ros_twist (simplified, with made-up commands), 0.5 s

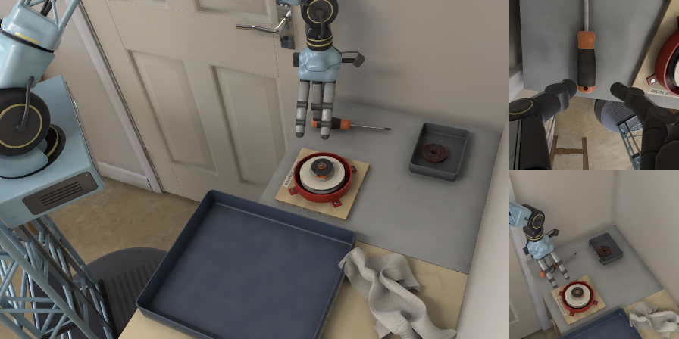R 729 -56 72, -7 -10 -99, -64 -76 12, 46, tips 0 -36 176, 30 124 157, 0 33 178, -30 125 157. Base. Camera 276 -908 936, 19 65 -74, 90 -42 -14

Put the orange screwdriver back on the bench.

twist: {linear: {x: -0.066, y: -0.055, z: 0.129}, angular: {x: 0.00, y: 0.00, z: 0.00}}
gripper: {position: 0.046}
thumb: {thumb_x: 0.000, thumb_y: 0.000, thumb_z: 0.000}
index: {index_x: 0.000, index_y: 0.000, index_z: 0.000}
middle: {middle_x: 0.000, middle_y: 0.000, middle_z: 0.000}
ring: {ring_x: 0.000, ring_y: 0.000, ring_z: 0.000}
cmd_vel: {linear: {x: 0.000, y: 0.000}, angular: {z: 0.000}}
